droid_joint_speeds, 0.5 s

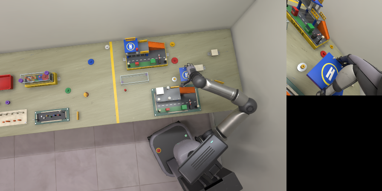R joints 153 57 44 111 -92 -74 66, 496 -235 128, 0 -1 -100, 93 -36 0, 81, tips 14 -14 101, 18 92 103, 3 80 105, -11 83 102. Torso joints 551. Base. Camera 325 167 1319, 15 -7 -99, -46 -89 0

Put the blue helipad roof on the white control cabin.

[-0.02, -0.46, 0.26, 0.04, 0.26, -0.09, 0.41, 0.10, 0.000, 0.000, 0.000, 0.000, 0.000, 0.000, 0.000, 0.000, 0.000, 0.000, 0.000, 0.000, 0.000, 0.000, 0.000, 0.000]
